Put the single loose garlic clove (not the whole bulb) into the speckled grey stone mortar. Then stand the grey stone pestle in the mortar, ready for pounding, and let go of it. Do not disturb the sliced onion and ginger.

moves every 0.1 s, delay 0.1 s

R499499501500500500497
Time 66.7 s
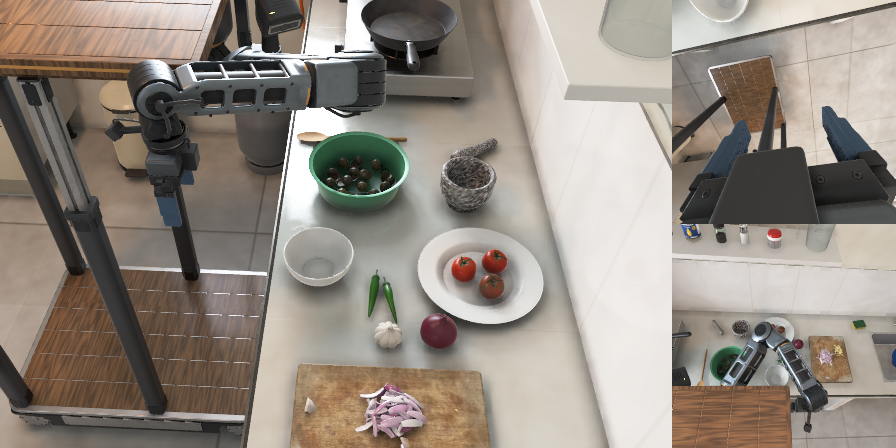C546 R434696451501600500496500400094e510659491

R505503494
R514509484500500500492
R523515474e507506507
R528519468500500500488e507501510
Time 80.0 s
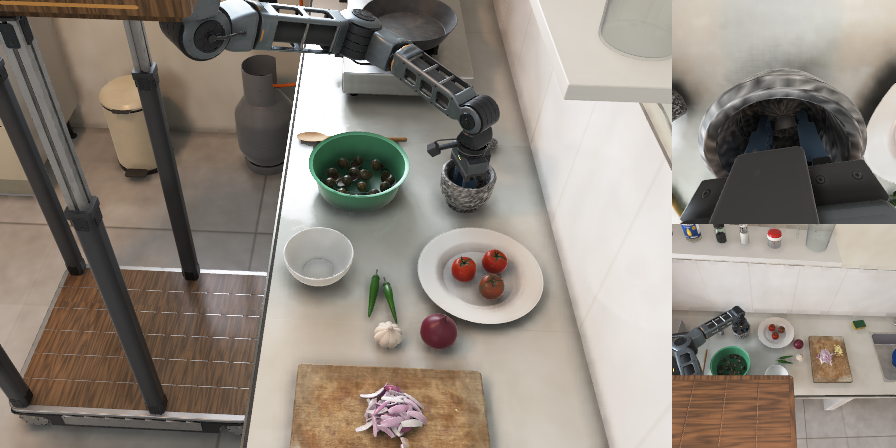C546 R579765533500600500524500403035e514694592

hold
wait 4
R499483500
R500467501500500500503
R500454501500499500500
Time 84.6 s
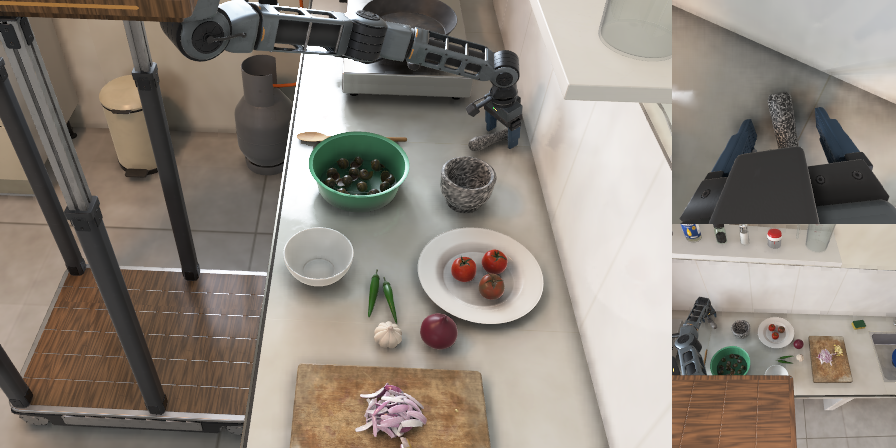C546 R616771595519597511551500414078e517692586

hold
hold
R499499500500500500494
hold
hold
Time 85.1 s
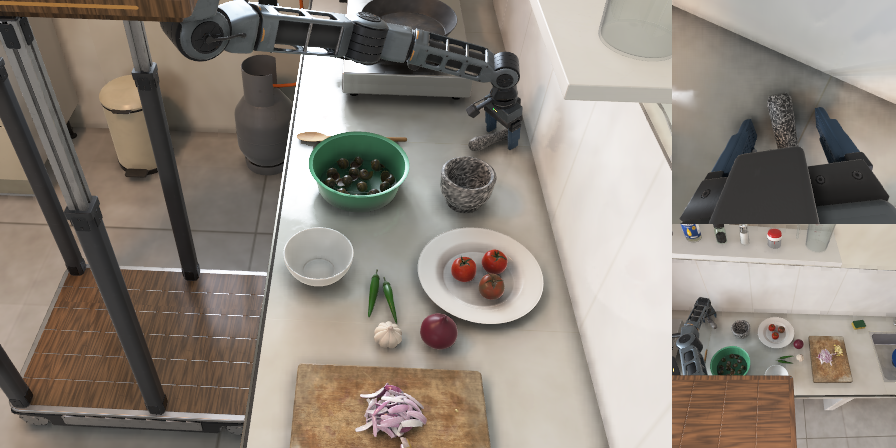C546 R616771595519598511551500414078e517692586

hold
hold
R499499499500500500494
hold
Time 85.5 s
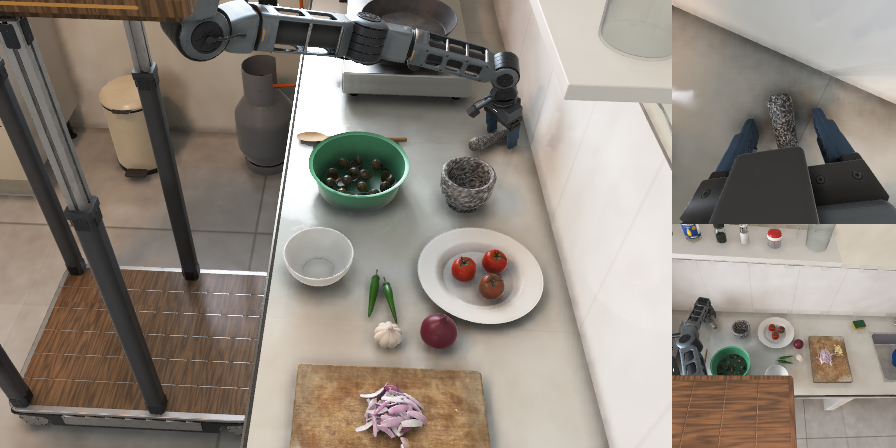C546 R616771595519598511551500414068e518692586

R499498499500500500494
hold
R499498499501500499494
hold
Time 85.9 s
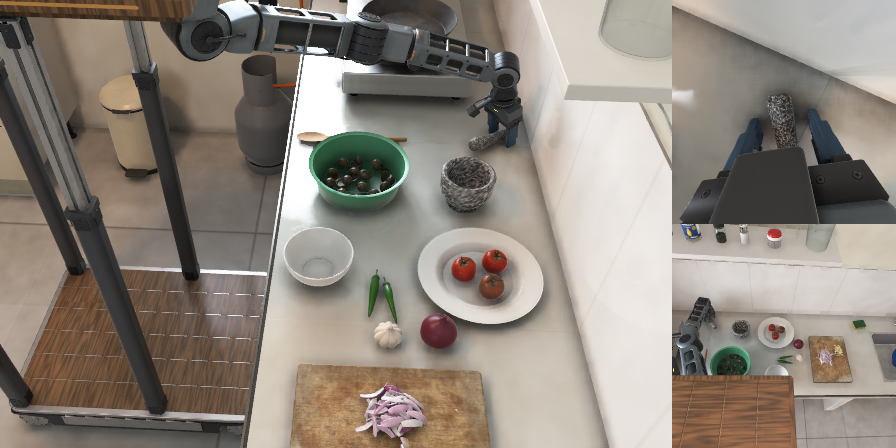C546 R616771595519598511551500414056e518692586

R499499500500500500494
hold
R498499501500500500494
hold
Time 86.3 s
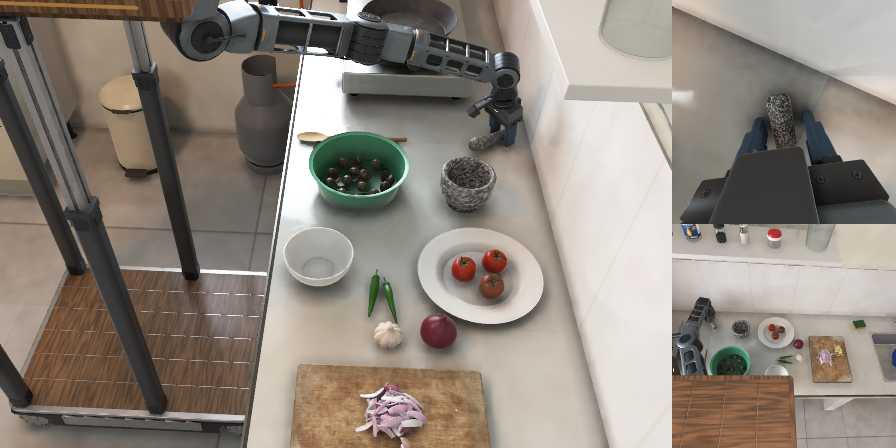C546 R616771595519597511551500414044e518692586

R498499500500500500494
hold
R499499499500500500494
hold
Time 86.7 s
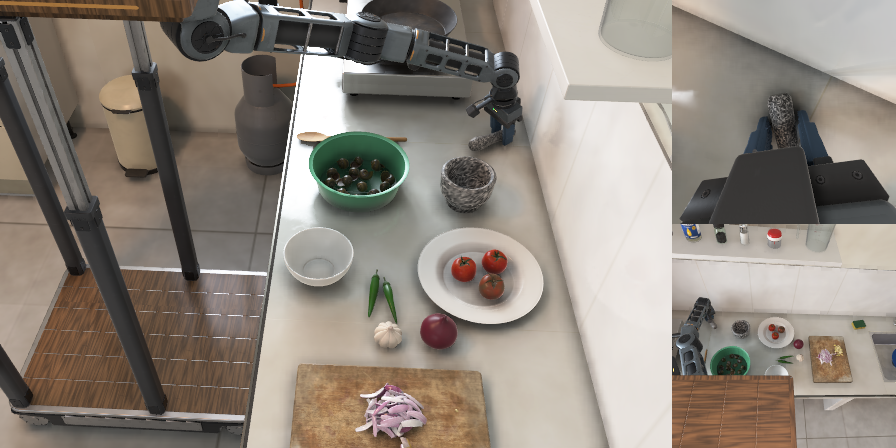C546 R616771595519597511551500414032e517692586

R499499499500500500494
hold
R499499499500500500494
hold
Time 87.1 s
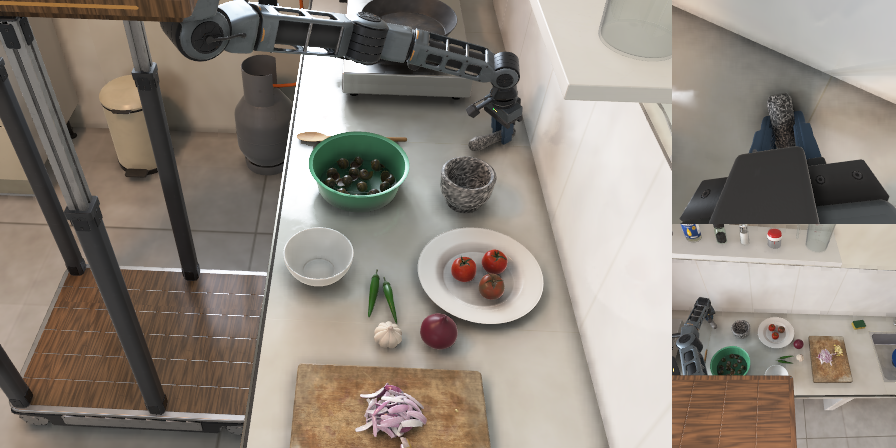C546 R616771595519597512551500414027e518692586

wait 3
Re500505497
Re499509495
hold
Re499510494
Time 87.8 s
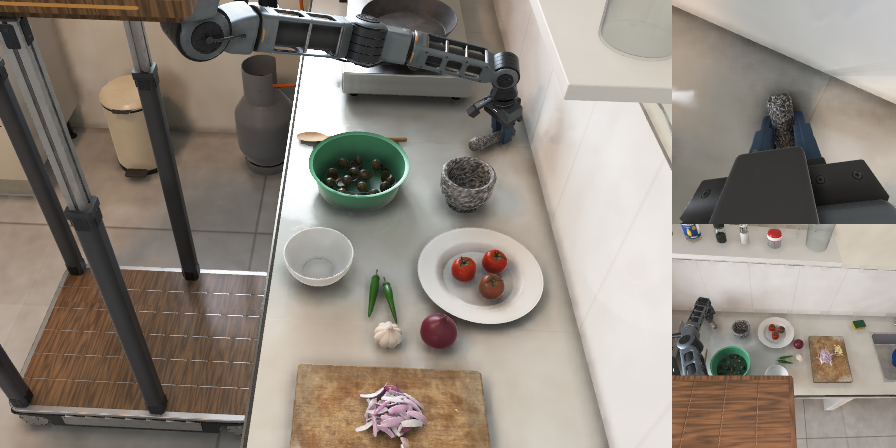C546 R616771595519597512551501414027e517694586

Re499512493
Re499511493
Re499509493
R498493498500500499500
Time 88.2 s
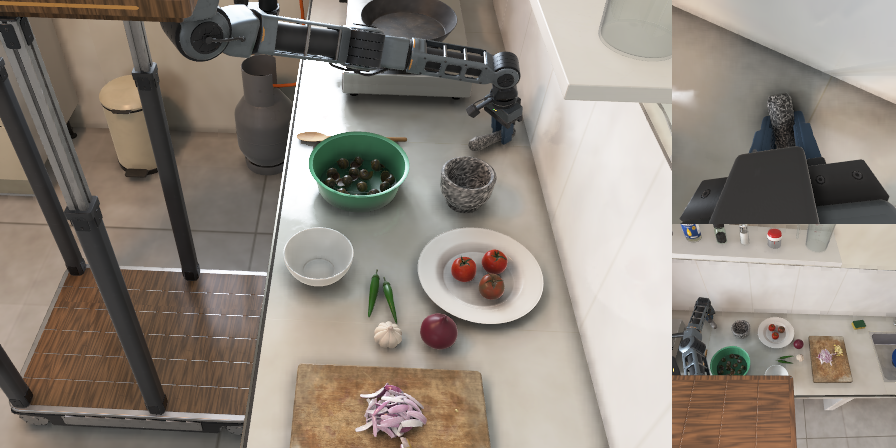C546 R616771595519597512551500414027e516698584

R497483497501501498500
R495472496502501497500
R492468494502501497500e485506520
R488467492502501496500
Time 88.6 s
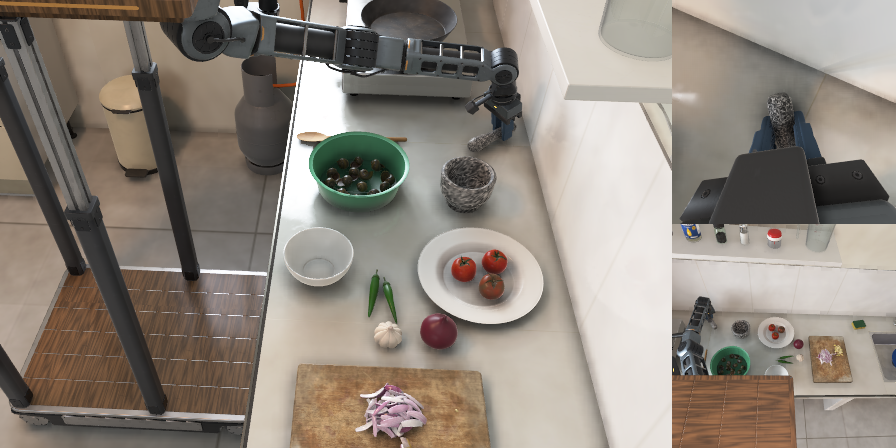C546 R615765594522597513550501413027e513701589

R484467490502502496500
R481470488503502495500
R479474487504502492500e477522514
R479479488505501489500e473531509
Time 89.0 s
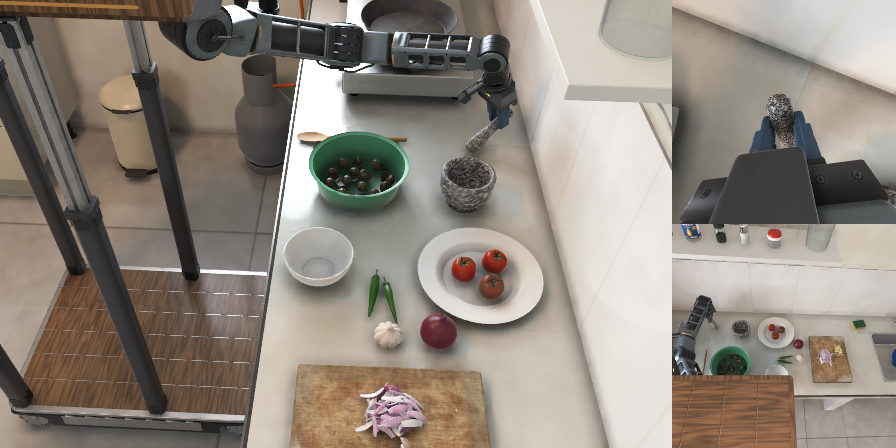C546 R609753590528595516548501412027e505704598

R481483489507501486500e473526511
R484482486507502487500e478514513
R487476478505503489500
R489468470503505493500e497505499
